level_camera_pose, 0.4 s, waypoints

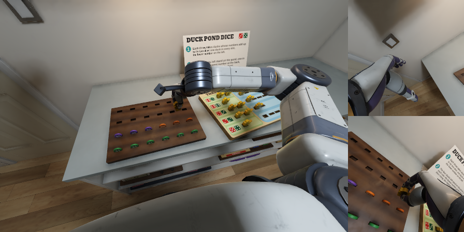R 18 372 364, 0 100 0, -29 -1 96, 8, tips 15 34 124, 24 57 126, 7 58 125, -10 42 56, -22 42 51. L -508 69 367, 0 100 0, 25 0 -97, 96, tips 15 12 123, 21 -106 124, 4 -106 125, -13 -107 122, -28 -104 102. Base. Head -15 51. Camera 1288, 0 78 63, 100 0 0
R504593341500600500471499596008t500500500i500500500m500500500r500500500l500500500 L373517342500600500525500403096t500500500i500500500m500500500r500500500l500500500 B500500500 E500500

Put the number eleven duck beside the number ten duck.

R530593344500600500470500595000t502509497i498495498m500496498r499501499
